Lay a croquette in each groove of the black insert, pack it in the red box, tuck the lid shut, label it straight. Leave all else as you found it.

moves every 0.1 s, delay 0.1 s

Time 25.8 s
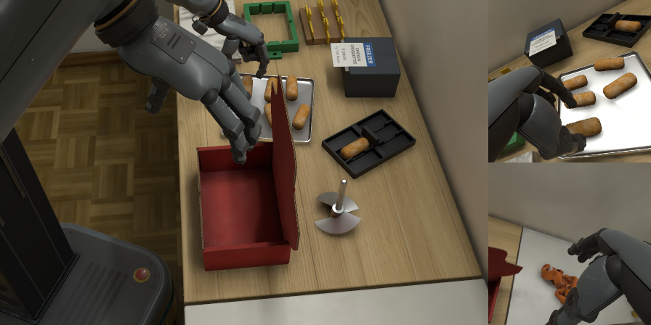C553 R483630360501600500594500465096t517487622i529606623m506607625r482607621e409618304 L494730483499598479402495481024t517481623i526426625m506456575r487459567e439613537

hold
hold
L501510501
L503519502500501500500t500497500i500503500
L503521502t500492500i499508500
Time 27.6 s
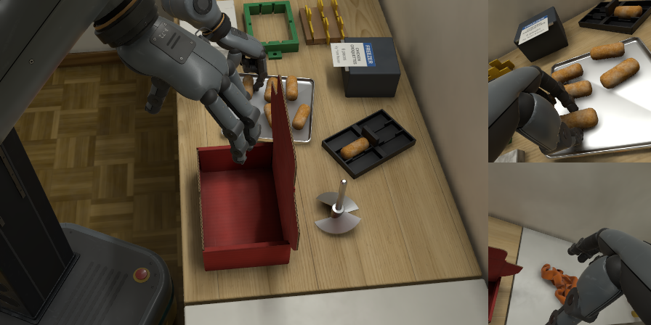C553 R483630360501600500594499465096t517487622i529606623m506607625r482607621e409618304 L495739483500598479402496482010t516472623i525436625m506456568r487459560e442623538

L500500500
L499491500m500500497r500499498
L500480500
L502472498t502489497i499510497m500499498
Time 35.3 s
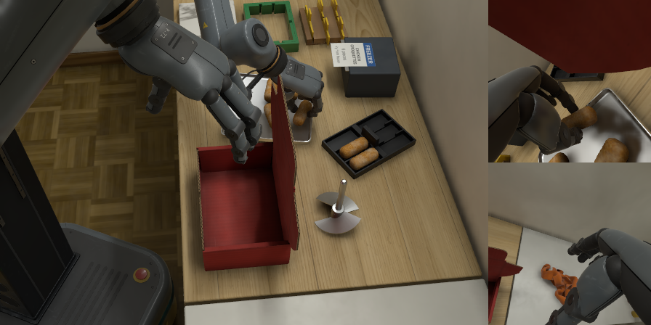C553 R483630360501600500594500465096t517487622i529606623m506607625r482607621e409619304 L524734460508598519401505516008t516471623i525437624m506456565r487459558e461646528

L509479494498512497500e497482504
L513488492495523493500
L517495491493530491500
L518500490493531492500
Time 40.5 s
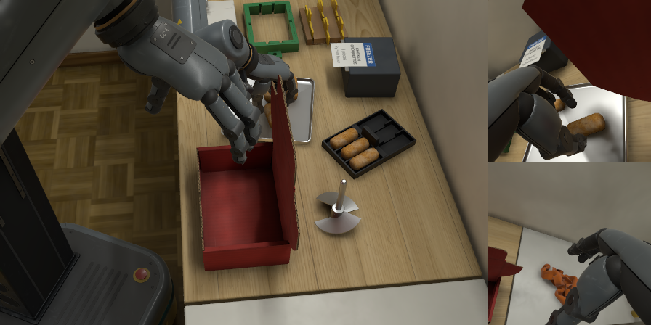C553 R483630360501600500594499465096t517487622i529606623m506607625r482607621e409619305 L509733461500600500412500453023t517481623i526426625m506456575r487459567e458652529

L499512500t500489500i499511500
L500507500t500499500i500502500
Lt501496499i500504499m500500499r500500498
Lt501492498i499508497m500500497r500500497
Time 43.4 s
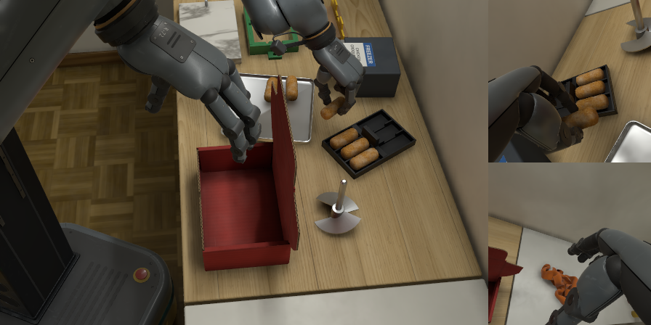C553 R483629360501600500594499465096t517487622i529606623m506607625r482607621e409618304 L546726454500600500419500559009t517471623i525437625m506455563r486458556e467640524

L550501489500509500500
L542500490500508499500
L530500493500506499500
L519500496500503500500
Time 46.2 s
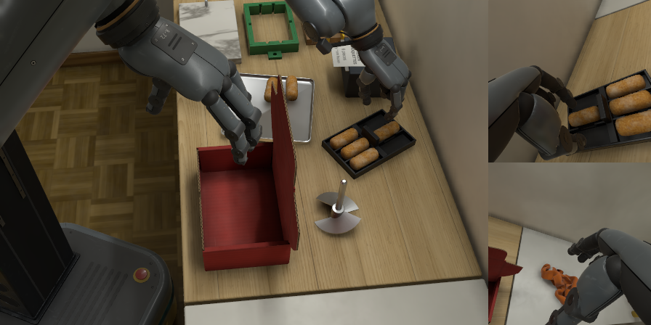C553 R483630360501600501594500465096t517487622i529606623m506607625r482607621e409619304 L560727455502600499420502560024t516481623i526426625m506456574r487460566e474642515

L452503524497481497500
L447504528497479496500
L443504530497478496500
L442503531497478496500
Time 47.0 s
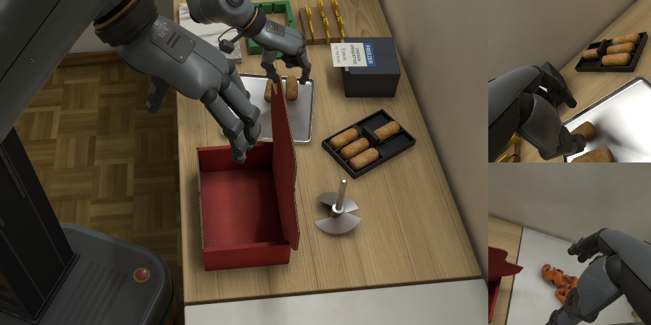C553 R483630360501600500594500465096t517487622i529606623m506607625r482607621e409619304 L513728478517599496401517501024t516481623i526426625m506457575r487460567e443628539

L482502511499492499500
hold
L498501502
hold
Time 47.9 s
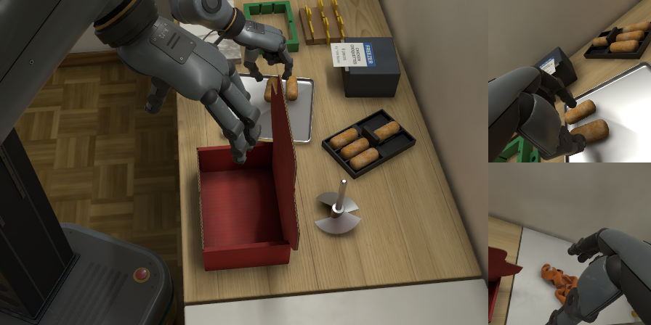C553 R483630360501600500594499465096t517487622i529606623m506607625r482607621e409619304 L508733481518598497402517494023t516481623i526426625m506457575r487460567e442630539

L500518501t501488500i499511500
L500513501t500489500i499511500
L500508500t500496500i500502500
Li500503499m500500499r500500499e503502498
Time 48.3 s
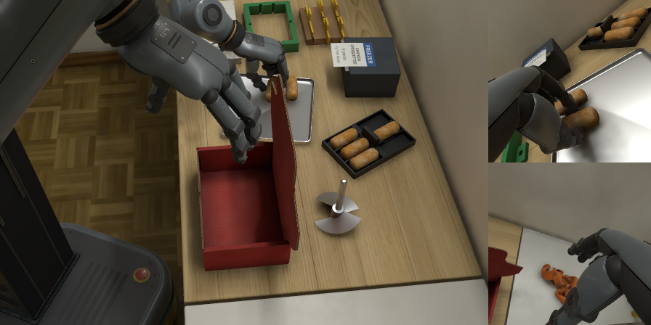C553 R483630360501600500594499465096t517487622i529606623m506607625r482607621e409619304 L508738481518598497402518495009t517472623i525435625m506457575r487460567e442636540

L500503500500499501500t501495498i499507497m500500497r500500497
Lt501493498i499511497
Li499509497m500500497r500500497
Lt502491498i499509498m500500497r500500497
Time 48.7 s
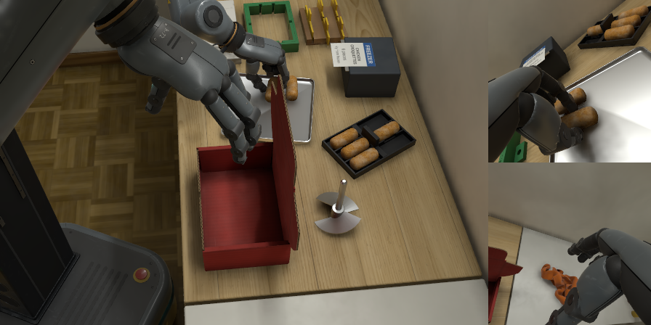C553 R483630360501600500594500465096t517487622i529606623m506607625r482607621e409619305 L508739481517598497402517494009t516472623i525436624m506456572r487460564e443636540

Lm500500497r500500497
Lm500500497r500500497
Lm500500497r500500497
hold
Lm500500497r500499497
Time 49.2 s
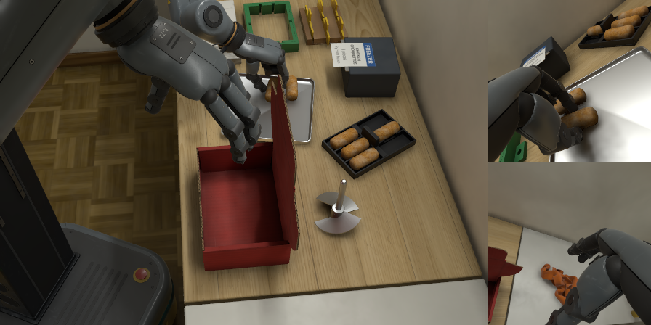C553 R483630360501600500594499465096t517487622i529606623m506607625r482607621e409619305 L508739481517598497402517494009t516471623i525436624m506456568r487460559e443636540

L499499500
L499490500
L500479500m500499498r500499499
L502473499
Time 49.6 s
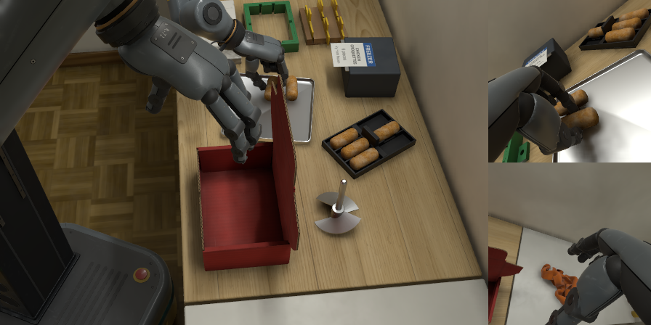C553 R483630360501600500594500465096t517487622i529606623m506607625r482607621e409619305 L508736481517598497402517494008t516471623i525437624m506456565r487459557e443634540

L504473497501501500500
L511478493501504501500
L519487488502508503500
L534494481504512506500
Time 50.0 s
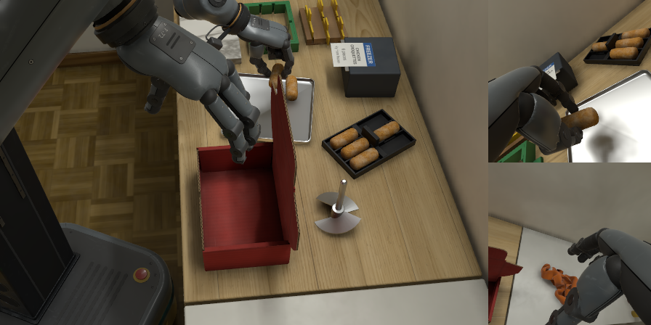C553 R483630360501600500594499465096t517487622i529606623m506607625r482607621e409619305 L512726479516599497401516498009t516471623i525437624m506455564r487458557e443624538

L547499473505516507500
L554500468505519508500
L554499466505520508500e538531478
L553499465505520508500
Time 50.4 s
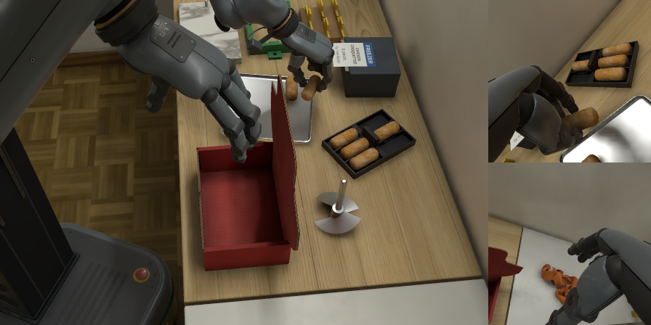C553 R483630360501600500594499465096t517487622i529606623m506607625r482607621e409619305 L532725467504600502403504523009t516471623i525437624m506455564r487458557e450637536

L553499466505520507500
L552499467505519507500
L552499467505519507500
L548500469505518507500t503491498i499509497m500500499r500499500
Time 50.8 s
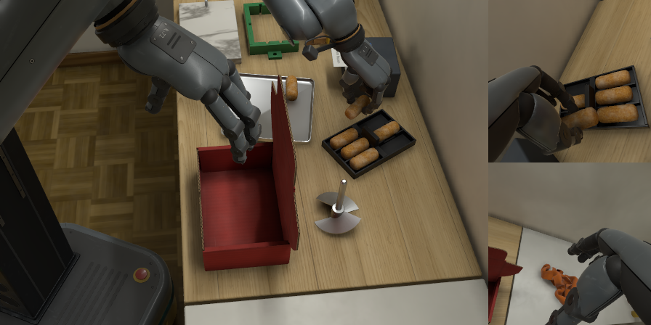C553 R483630360501600500594499465096t517487622i529606623m506607625r482607621e409618304 L558725451493599510416489553009t516471623i525437624m506455564r487458557e474648514

L540500474505515505500
L530499480503512504500
L519499488502508502500
L509500495
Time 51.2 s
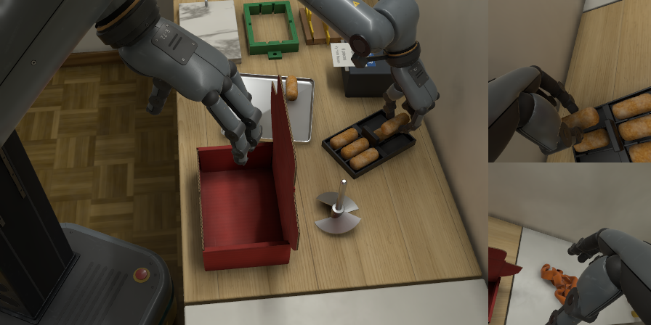C553 R483630360501600500594500465096t517487622i529606623m506607625r482607621e409618304 L571725443488598516428480566009t517472623i525437624m506455563r486457557e483651495

L502500500501501500500
L500500502
hold
L500502500
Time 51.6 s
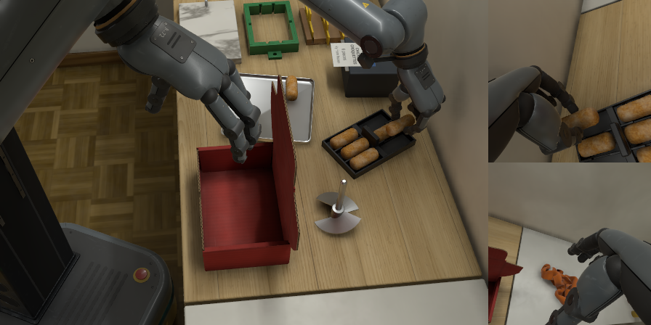C553 R483630360501600500594499465096t517487622i529606623m506607625r482607621e409618304 L573725442488598518429480568009t517472623i525437624m506455563r486457557e485652490

L501511501500499499500
L503521501
L502523501501500499500
L501519500501500499500t501493498i499507498
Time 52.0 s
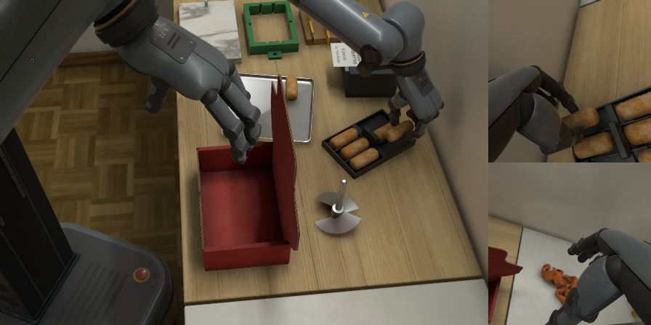C553 R483630360501600500594499465096t517487622i529606623m506607625r482607621e409618304 L574731442489598517429480567009t517472623i525437624m506455563r486457557e485654488

L500515501t500498500i500502500
L500509500t500501500i500499500
L499504500t500501500i500499500
Lt500502500i500498500
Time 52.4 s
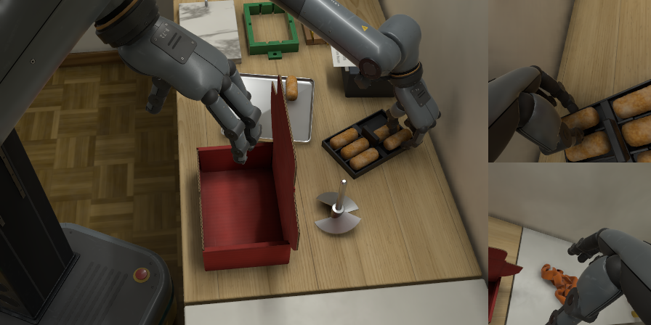C553 R483630360501600500594499465096t517487622i529606623m506607625r482607621e409618304 L574737442490598518428480567011t517473623i525436625m506455563r486457557e485657485

Li500498500
Li500498500
Li500497500
L500496500t500501500i500496500
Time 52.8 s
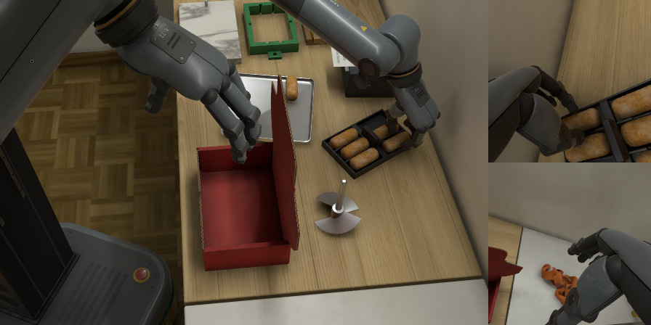C553 R483630360501600500594499465096t517487622i529606623m506607625r482607621e409618304 L574737443490598518428480567012t516474623i525435624m506455563r486457557e485657485

L500486500
L500475500500499500500t500505500i500495500m500501504r500501504
L499470501t500506500i500494500m500500506r500501505e501483514
L494474505499495500500m500499507r500501505
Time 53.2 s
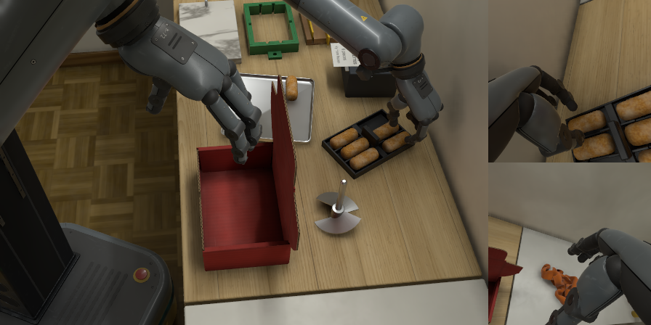C553 R483630360501600500594500465096t517487622i529606623m506607625r482607621e409618304 L574728443490598518428480566019t516478623i526429624m506456566r487458560e485653490

L487487511497489501500m500500506r500501505
L476499520497488502500t500502500m500500505r500501505
L463503529498493501500m500501504r500501504
L454504535i500499501m500500503
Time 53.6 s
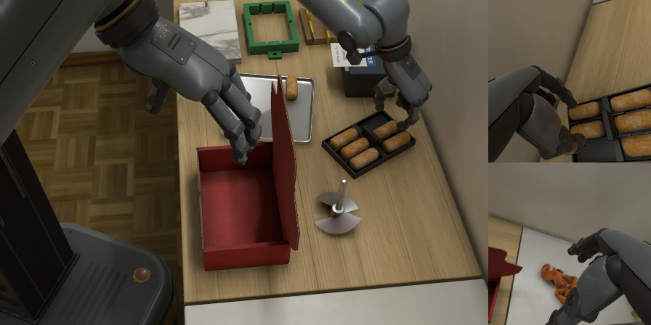C553 R483630360501600501594500465096t517487622i529606623m506607625r482607621e409619304 L566725449487598514420481557023t516481623i526426624m506456573r487459565e482650501

L451504537500500500500
L451504536m500500501e469476541
L451505536
L452505537
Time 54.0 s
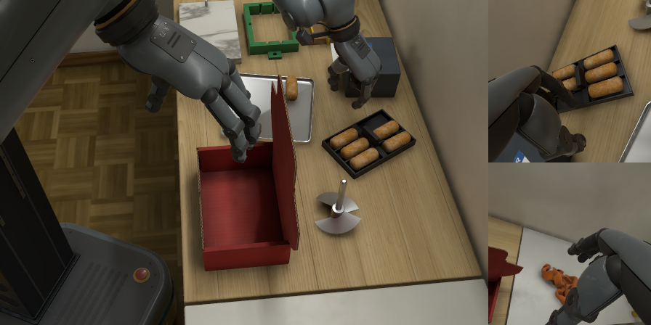C553 R483630360501600500594500465096t517487622i529606623m506607625r482607621e409619305 L541727466487598513419482556024t516481623i526425625m506456575r487460566e464639526

L452505537
L457504533500497501500
L466503527498491501500
L478502518496484502500
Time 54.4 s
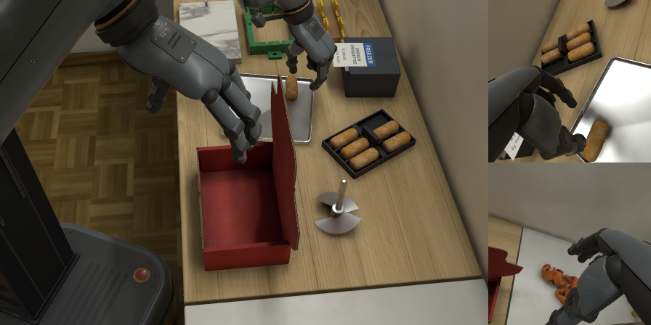C553 R483630360501600500594500465096t517487622i529606623m506607625r482607621e409619305 L524728479486598512417482553024t516481623i526425625m506456575r487460566e453630534

L491502509494476503500
L499501504493471503500
L501501502493469503500
L500500502493470503500
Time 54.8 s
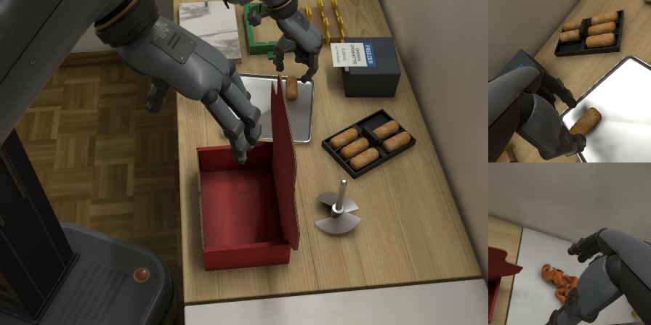C553 R483630360501600500594500465096t517487622i529606623m506607625r482607621e409619305 L520729482481598494403482515024t516481623i526425625m506456575r487460566e448625536

L500500502494474502500
L499500502496479502500
L500500500497485501500
L500500500498490501500
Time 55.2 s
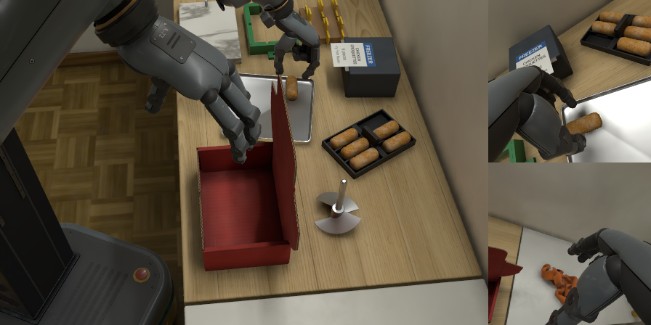C553 R483630360501600500594499465096t517487622i529606623m506607625r482607621e409619305 L520729482482597481403479485024t516481623i526425625m506456575r487460566e447626536

hold
hold
L500510500
L500519501500501499500t501498501i500504500
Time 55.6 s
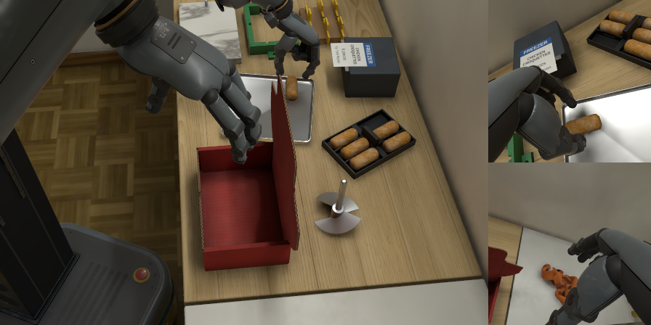C553 R483630360501600500594499465096t517487622i529606623m506607625r482607621e409619305 L520730483482596480404478481024t516481623i526425625m506456575r487460566e448627536

L500521501t500492501i499510500
L501518500t501488500i499513499
L500513500t500487500i499509500
L500508500t500495500i499506500
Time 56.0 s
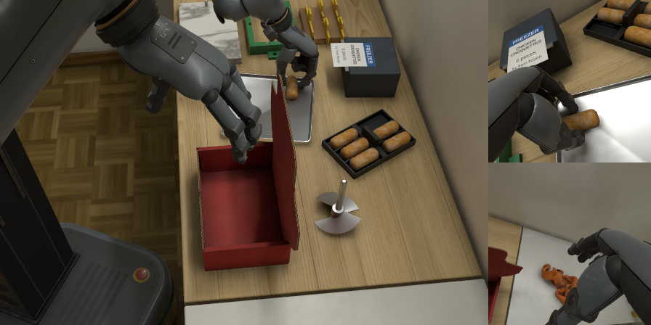C553 R483630360501600500594499465096t517487622i529606623m506607625r482607621e409619305 L520738483483596480404479482009t517472624i525436625m506456575r487460566e449633536

Lt500500499i500502499
Lt501496498i500505498m500500499r500500499
Lt501491497i499509497m500500497r500500497
Lt501489497i499509497
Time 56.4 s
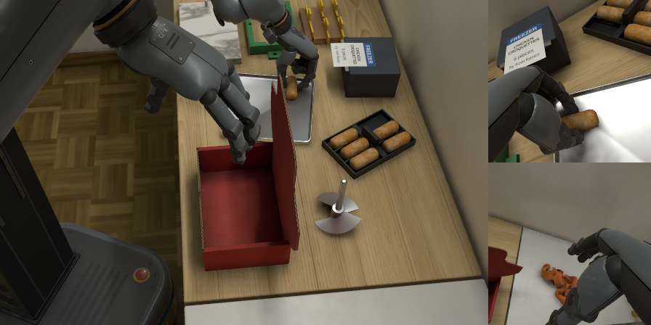C553 R483630360501600500594499465096t517487622i529606623m506607625r482607621e409619305 L521739483483597480404479482010t517473623i525438624m506456574r487459565e450633536

Lm500500497r500500497
L499502500500500501500m500500497r500500497
Lt502490498m500500497
Lm500500497r500500497
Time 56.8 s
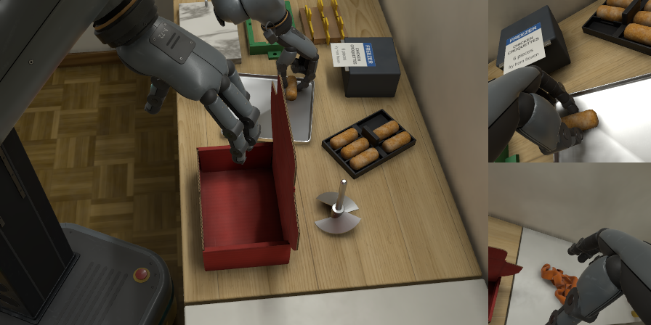C553 R483630360501600500594499465096t517487622i529606623m506607625r482607621e409619305 L520739483482596480404479482008t516472623i525438624m506456570r487459561e450633536

hold
Lm500500497r500499497
L499500500
L499490500
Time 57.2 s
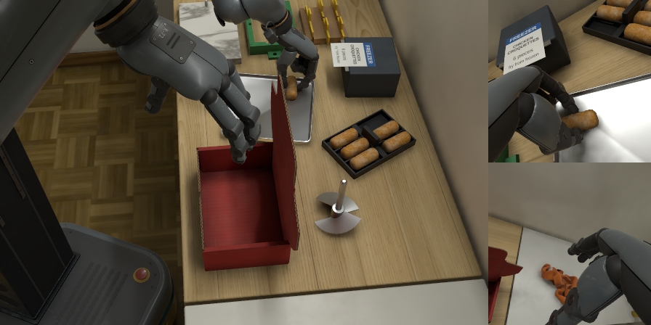C553 R483630360501600500594499465096t517487622i529606623m506607625r482607621e409619305 L520738483482596480404479482008t516472623i525438624m506456567r487459558e450633536

L500479500m500500497r500499498
L503469498500501499500
L507466495499503499500
L519470488497512496500
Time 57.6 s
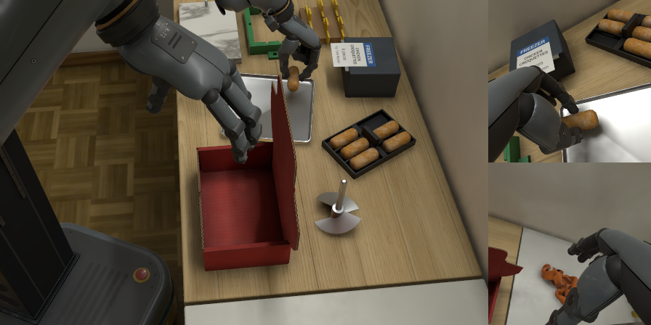C553 R483630360501600500594500465096t517487622i529606623m506607625r482607621e409619305 L521729482483596480404479483008t516471623i525438624m506456564r487458557e448628536

L531476481495522492500
L538483478495527490500
L540489477494529490500e520515491
L539496478494527490500e523516488
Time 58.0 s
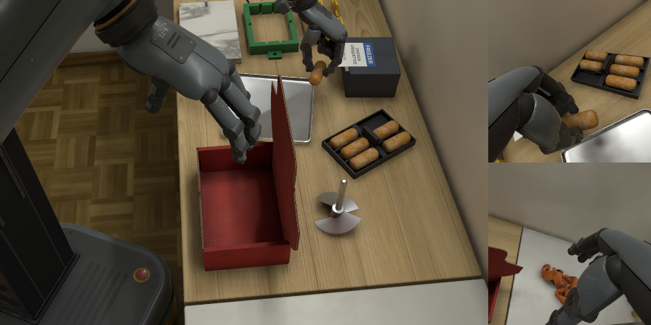C553 R483630360501600500594499465096t517487622i529606623m506607625r482607621e409618304 L537719473487597477403492522008t516471623i525438624m506456564r486458556e453629534

L536501479495523491500
L534505480496521491500
L536509479496522491500e524538479
L536513479496522492500e525547472
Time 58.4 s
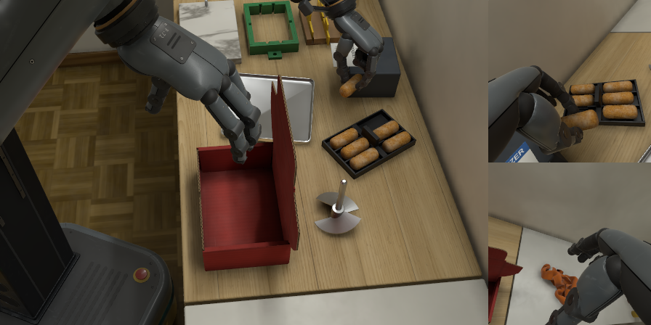C553 R483630360501600500594499465096t517487622i529606623m506607625r482607621e409619305 L554721464492596474416508553008t516471623i525438624m506456564r486458556e464642526

L528513483496518493500e520540472
L519508489497512494500
L509504495499506497500
L502500499
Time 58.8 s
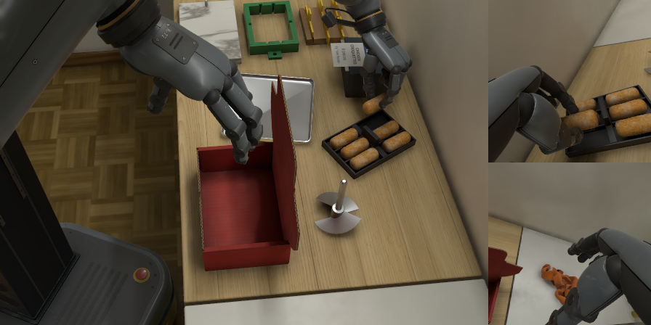C553 R483630360501600500594500465096t517487622i529606623m506607625r482607621e409619305 L563726458493595471428516568008t516471623i525438624m506456564r486458556e470653517

hold
hold
L499512500
L499522500
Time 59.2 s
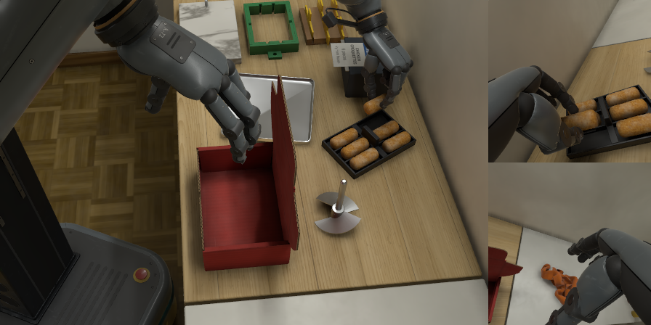C553 R483630360501600500594499465096t517487622i529606623m506607625r482607621e409619305 L563727458494596471428516568008t516471623i525438624m506456564r486458556e471655516

L499524500
L500520501t502493498i499507498m500499500
L500515501t501498499i500502499
L500509500t500501500i500499500m500501500
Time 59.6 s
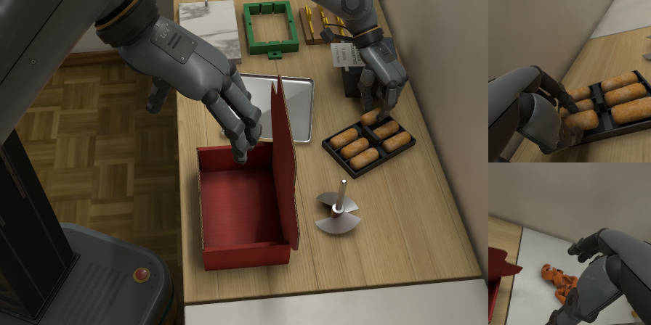C553 R483630360501600500594500465096t517487622i529606623m506607625r482607621e409619305 L563736458493596471428516568008t516472623i525438624m506456564r486458556e471660513

Lt500501500i500499500m500501500
Lt500502500i500498500
Lt500503500i500496500m500500502r500501502
L500500500i500496500m500500506r500501505
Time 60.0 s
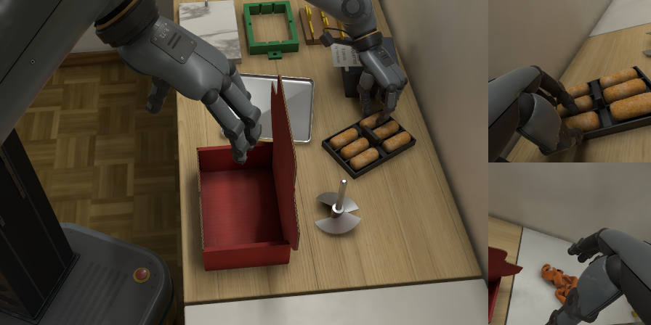C553 R483630360501600500594499465096t517487622i529606623m506607625r482607621e409619305 L563737458494596471428516568011t516474623i525435624m506456564r487458557e472661512

Lt500501500m500499507r500501505
L500494500t501505500i501494500m500500506r500501506
L500484500t500503501i500496501m500500505r500501505
L499479499t501506501i501494501m500500504r500501505
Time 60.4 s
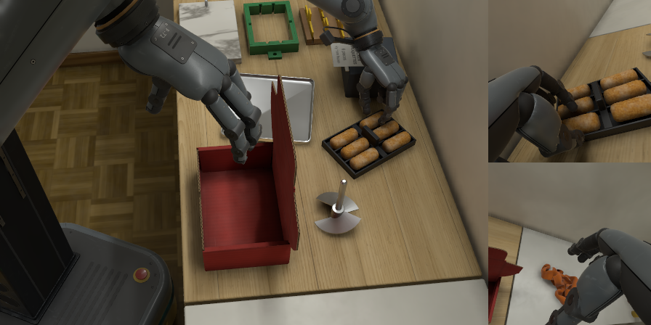C553 R483630360501600500594500465096t517487622i529606623m506607625r482607621e409619305 L563734458494596471428516568018t517478623i526430625m506456572r487460564e471659513

L498481496501500499500t500510500i501490500m500500503r500500503
L497487489505501499500t500511500i501490500
L495493482511501498500e505479501
L494497477515501497500t500504500
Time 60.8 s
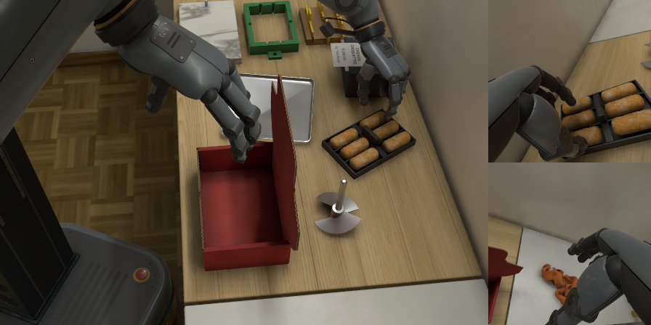C553 R483630360501600500594499465096t517487622i529606623m506607625r482607621e409619305 L562729455495597477429513569032t517487624i527420625m506456575r487460567e471655515

L493500475515501497500
L493501478512501497500i500499500
L495501484509501497500
L497500491506501498500
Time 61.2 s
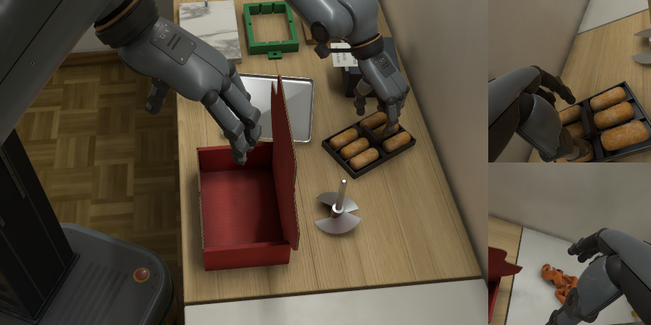C553 R483630360501600500594500465096t517487622i529606623m506607625r482607621e409619304 L559729445500600498431501572035t517489624i527418625m506456575r487460567e475649512

hold
hold
L500501500
L501507499
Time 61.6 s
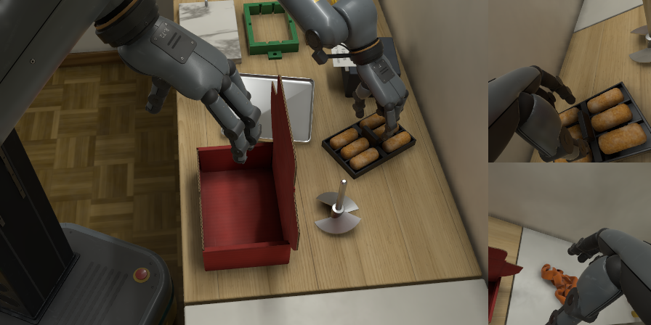C553 R483630360501600500594499465096t517487622i529606623m506607625r482607621e409619304 L559729445500600500431500573036t517489624i527418625m506456575r487460567e475649512

L501513499t500498500i500502500
L500515499t500495500i499505500
L500514500
L500510500t500496500i499505500
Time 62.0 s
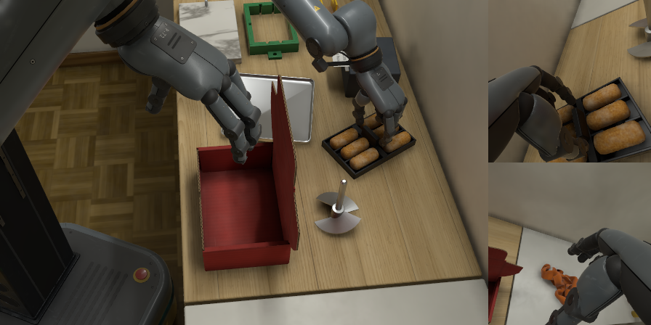C553 R483630360501600500594500465096t517487622i529606623m506607625r482607621e409619304 L559735444500600500431500573030t517486624i526422625m506456575r487460567e476652510

L500506500t500497500i499506500
Lt500497500
Lt500497500i499506500
Lt500499500i500502500
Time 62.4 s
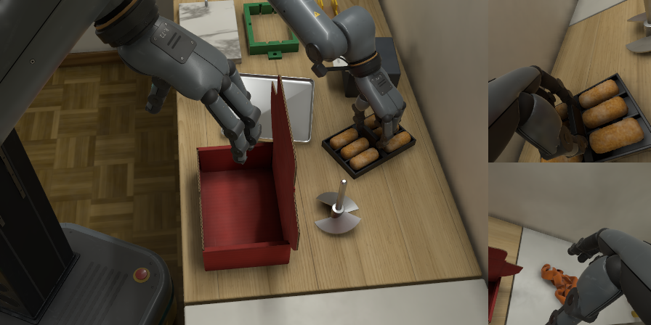C553 R483630360501600500594499465096t517487622i529606623m506607625r482607621e409619304 L559736444500600500431500573026t517484624i526427625m506456575r487460567e476653510

Lt501490499i499511498m500500499r500500499
Lt502480496i499520494m500500497r500500497
Lt502473493i498526491
L500499500m500500497r500500497
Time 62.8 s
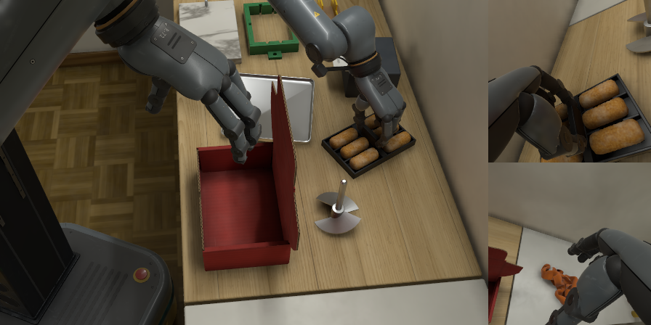C553 R483630360501600500594500465096t517487622i529606623m506607625r482607621e409619304 L559736444500600500431500573024t516483624i526429625m506456573r487460565e476653510

L500492500t504472493i498526491m500500497r500500497
L499485500m500500497r500500497
L499476500m500500497r500500497
L499470500e499484507
